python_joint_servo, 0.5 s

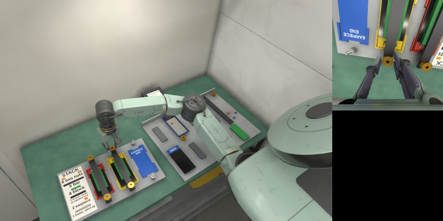R joints 9 98 -86 82 -82 95 -114, 719 314 68, 0 0 -100, -13 99 0, 33. Torso joints 589. Base. Camera 62 479 1021, 56 -39 -73, -53 -84 4
arm.servo_j([0.155, 1.712, -1.508, 1.427, -1.438, 1.649, -1.993])
arm.gripper.move(0.033)
torso.move(0.589)
base.move(0.000, 0.000, 0.000)

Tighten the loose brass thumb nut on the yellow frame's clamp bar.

arm.servo_j([0.153, 1.697, -1.491, 1.424, -1.454, 1.665, -2.618])
arm.gripper.move(0.024)
